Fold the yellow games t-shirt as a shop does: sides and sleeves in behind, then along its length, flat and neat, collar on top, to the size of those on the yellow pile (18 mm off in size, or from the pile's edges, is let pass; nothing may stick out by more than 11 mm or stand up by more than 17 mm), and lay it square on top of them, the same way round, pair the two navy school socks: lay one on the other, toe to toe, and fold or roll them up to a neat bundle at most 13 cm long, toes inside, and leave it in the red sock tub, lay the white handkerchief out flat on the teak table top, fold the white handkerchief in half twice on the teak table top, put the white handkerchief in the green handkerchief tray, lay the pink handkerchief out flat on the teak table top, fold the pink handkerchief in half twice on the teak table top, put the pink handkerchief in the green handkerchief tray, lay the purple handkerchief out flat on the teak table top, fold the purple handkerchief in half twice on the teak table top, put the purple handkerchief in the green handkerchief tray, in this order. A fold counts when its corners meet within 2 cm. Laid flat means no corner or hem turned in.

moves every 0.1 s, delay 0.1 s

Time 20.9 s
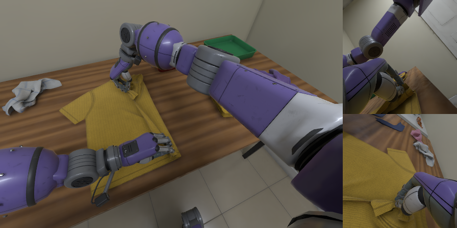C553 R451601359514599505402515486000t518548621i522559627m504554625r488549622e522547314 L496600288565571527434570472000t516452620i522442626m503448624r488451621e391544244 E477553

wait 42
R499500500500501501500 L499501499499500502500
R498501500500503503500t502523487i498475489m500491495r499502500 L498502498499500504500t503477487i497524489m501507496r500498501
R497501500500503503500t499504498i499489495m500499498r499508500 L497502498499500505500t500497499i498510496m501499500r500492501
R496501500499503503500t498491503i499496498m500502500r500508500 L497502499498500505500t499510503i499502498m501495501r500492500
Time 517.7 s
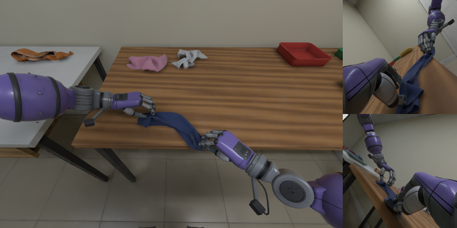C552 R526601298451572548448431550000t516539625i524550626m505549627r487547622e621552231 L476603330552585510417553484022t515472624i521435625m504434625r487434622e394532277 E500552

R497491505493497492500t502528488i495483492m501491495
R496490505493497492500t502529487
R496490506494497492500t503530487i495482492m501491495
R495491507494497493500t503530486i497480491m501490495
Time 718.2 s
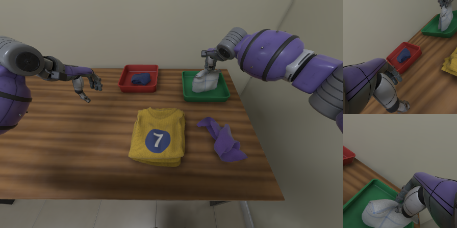C552 R543590391500599517500483599000t512538624i522553626m503552626r488548621e582541294 L426586342499600500475499403050t515485624i521421625m504421626r487421622e391568257 E500552

R499482525510500500500
R499486526510500500500
R500491525510500500500
R500496521508500500500
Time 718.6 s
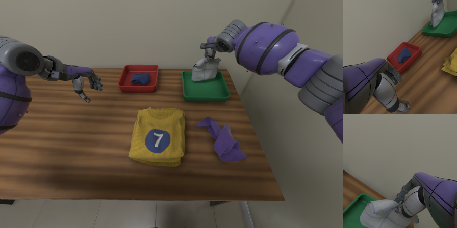C552 R542583402500595531500469595000t512538624i522553626m503552626r488548621e577540296 L426586342499600500475499403050t515485624i521421625m504421626r487421622e391567257 E500552

R499500518507500500500
R499502515506500500500
R500503512506500500500
R500504510505500500500
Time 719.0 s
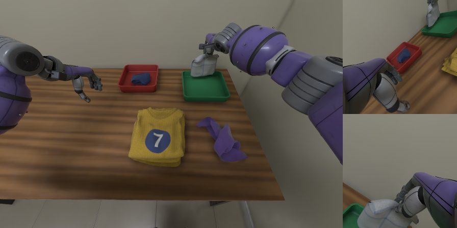C552 R542583410500592539500461592000t512538624i522553626m503552626r488547621e570542298 L426586342499600500475499403050t515485624i521421625m504421626r487421622e391567257 E500552

R500505508504500500500
hold
R500501501
hold
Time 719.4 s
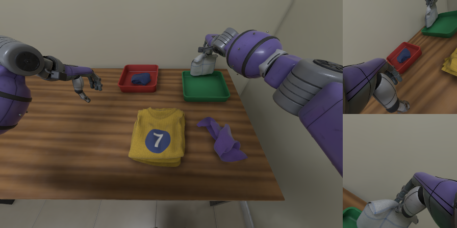C552 R542584412499590544499456590000t512538624i522553626m503552626r488547621e567543299 L426586342499600500475499403050t515485624i521421625m504421626r487421622e391568257 E500552

hold
hold
hold
hold
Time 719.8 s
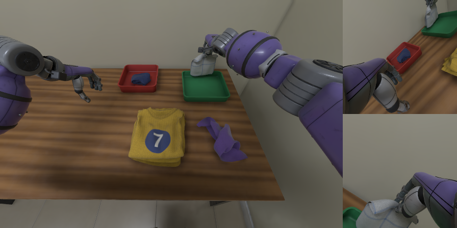C552 R542584412499590544500456590000t512538624i522553626m503552626r488547621e567543299 L426586342499600500475499403050t515485624i521421625m504421626r487421622e391567257 E500552

hold
hold
hold
hold
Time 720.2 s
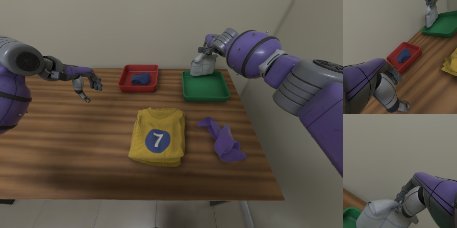C552 R542584412500590544499456590000t512538624i522553626m503552626r488547621e567543299 L426586342499600500475499403050t515485624i521421625m504421626r487421622e391568257 E500552

R500501500
R501505502
R502509503
R501512502
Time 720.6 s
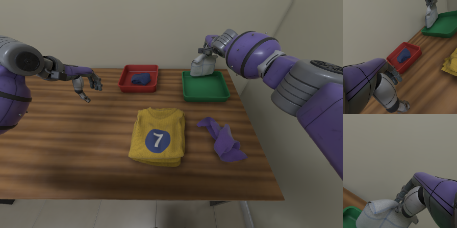C552 R542586413500590544499456590000t512538624i522553626m503552626r488547621e566544299 L426586342499600500475499403050t515485624i521421625m504421626r487421622e391567257 E500552

R502513502500501500500
R501513501
R501511500
R501511499
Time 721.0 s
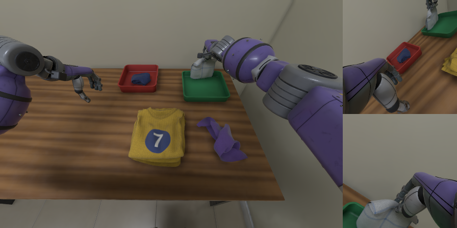C552 R543591413500590544500456590000t512538624i522553626m503552626r488547621e563546299 L426586342499600500475499403050t515485624i521421625m504421626r487421622e391567257 E500552

R500510496
R500510490e516504495
R501509485
R501509481
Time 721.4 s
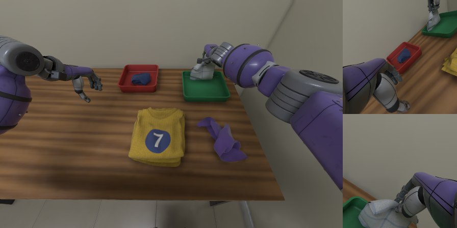C552 R543595411500590544500456590000t512538624i522553626m503552626r488547621e565548298 L426586342500600500475499403050t515485624i521421625m504421626r487421622e391568257 E500552

R500509479500500500500
R501510480
R501512480
R501513480
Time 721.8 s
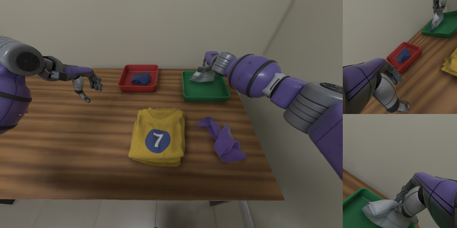C552 R543599402500590544500456590000t512539624i522553626m503552626r488547621e576552293 L426586342500600500475499403050t515485624i521421625m504421626r487421622e391568257 E500552

R500512481
R500513482499500500500
R500513483498500500500
R501513484497500500500
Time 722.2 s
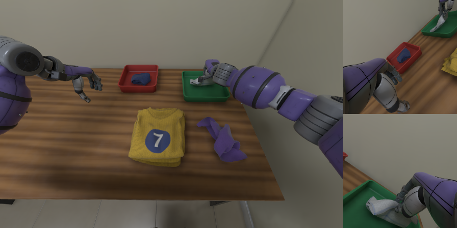C552 R544605394500590543500457590000t512539624i522553626m503552626r488547621e582557289 L426586342500600500475499403050t515485624i521421625m504421626r487421622e391568257 E500552

R500514485496499500500
R501513488496500500500e505499497
R500512490496500500500
R499510493494500500500
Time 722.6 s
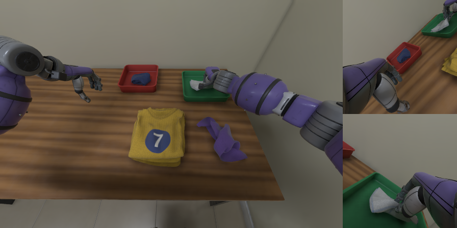C552 R544611388500592539500461592000t512539624i522553626m503552626r488547621e585558286 L426586342499600500475500403050t515485624i521421625m504421626r487421622e391568257 E500552

R500510494490500500500
R500508496489500500500
R500508498489500500500
R500508499490500500500
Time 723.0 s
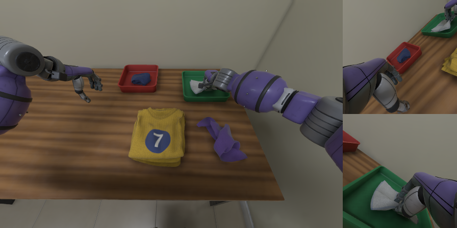C552 R544615385500597526500474597000t512539624i522553626m503552626r488547621e585556287 L426586342499600500475499403050t515485624i521421625m504421626r487421622e391568257 E500552

R500506500491500500500
R500504500494500500500
hold
hold
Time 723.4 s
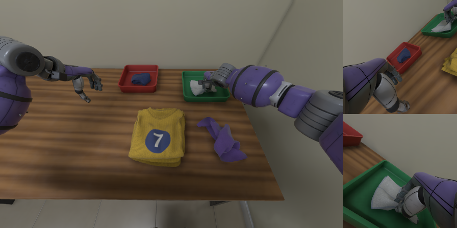C552 R544617385500599516500484599000t512539624i522553626m503552626r488547621e581554290 L426586342499600500475499403050t515485624i521421625m504421626r487421622e391568257 E500552

hold
R500500499498499500500t508540478i497475487m502487492r500498499
R500500498496499500500t506524490i498488494m502495496r499505500
R500499498495500500500t504503499i499502499m501505499r499509500
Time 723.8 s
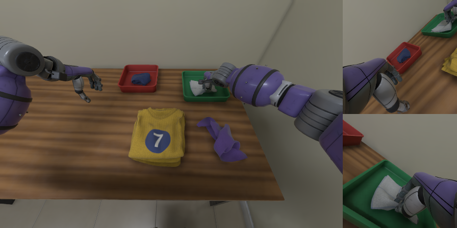C552 R544617384500599514499486599000t512539624i521553626m503552626r488547621e581554290 L426586342499600500475499403050t515485624i521421625m504421626r487421622e391568257 E500552

R500499498494500500500t503500500m501503499r500508501
R500498498493500500500t504493501i501507499m500507499r500511501
R500497498493500500500t503495501i500504500m500503500r500505501
R500497498493500500500t502491500i500509500m500507500r500507500
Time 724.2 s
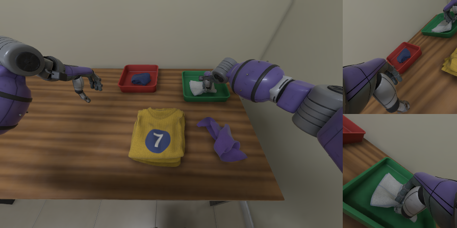C552 R544617383500600505500495600008t515536624i521558625m504559625r488559622e580552292 L426586342499600500475499403050t515485624i521421625m504421626r487421622e391568257 E500552

R500497498493500500500t500497500i500503500m500502500r500502500
R500496498493500500500t499493500i500506500m500507500r500507500
R500495497495500500500t499497500i500502500m500503500r500503500
R500494496497500500500t499494500i500506500m500506500r500506500e503492501
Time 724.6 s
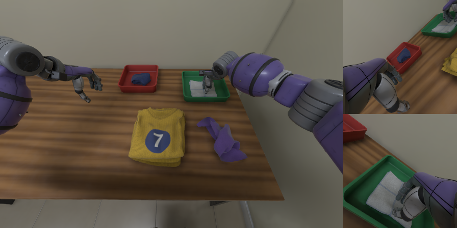C552 R544615382500600495500505600021t516529624i521565625m504565625r488565622e577550293 L426586342499600500475499403050t515485624i521421625m504421626r487421622e391568257 E500552

R501492496i500504500
R501489496
R500487495
R500483495502500500500
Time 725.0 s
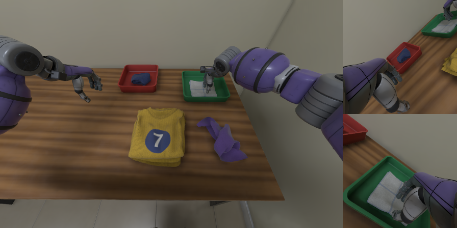C552 R544611380500600493500507600029t515525624i521569625m504569625r488569622e579547293 L426586342500600500475499403050t515485624i521421625m504421626r487421622e391567257 E500552

R501480494504500500500m500501500r500501500
R502482492503499500500
R504484489501498500500t500499500i500501500
R506484487500498500500
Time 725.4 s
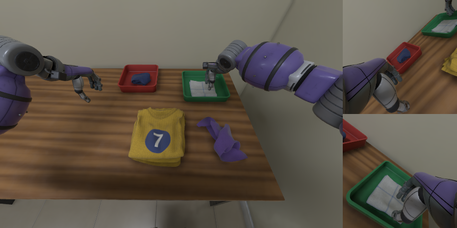C552 R545604377500600497499503600030t515524624i521569625m504570625r488570622e585545291 L426586342500600500475499403050t515485624i521421625m504421626r487421622e391568257 E500552

R507481486501498500500t500499500i500501500m500501500r500501500
R508479485501497500500t500499500
R508478484500497501500t500498500i500501500m500501500r500501500
R508478483500497501500r500501500
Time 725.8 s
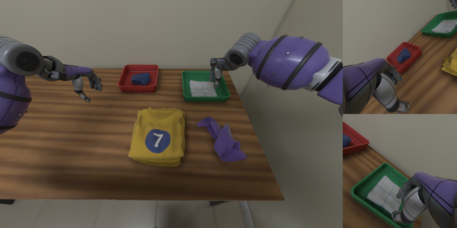C552 R548595371500600499495501600032t515523624i521570625m504571625r488571622e593541287 L426586342500600500475499403050t515485624i521421625m504421626r487421622e391567257 E500552

R508478483500497500500i500501500m500501500r500501500e518487487
R508479484500497500500e515486489
R508480485500497500500i500501500m500501500r500501500
R507483487500497500500
